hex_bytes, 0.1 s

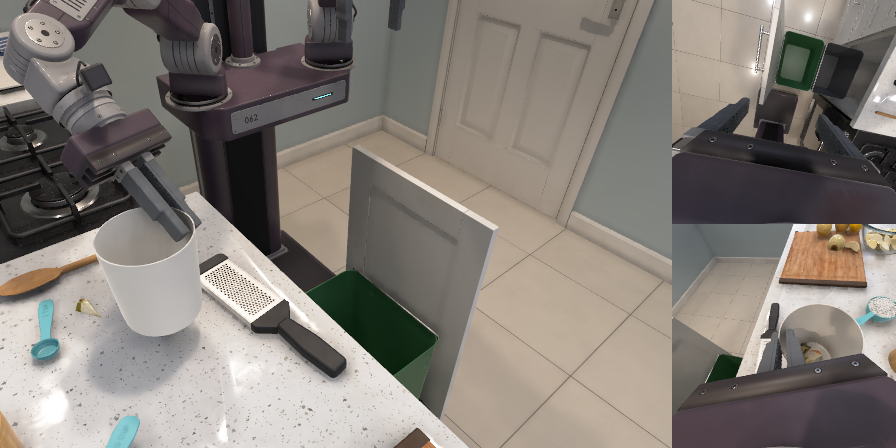R -174 374 474, 64 64 -42, -49 -7 -87, 10. L 68 261 906, 0 100 0, -77 0 -64, 110. Camera 1442, 2 61 79, 100 -3 0

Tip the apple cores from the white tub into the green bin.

86D6EF8148128057F3FFF800800800800800800000
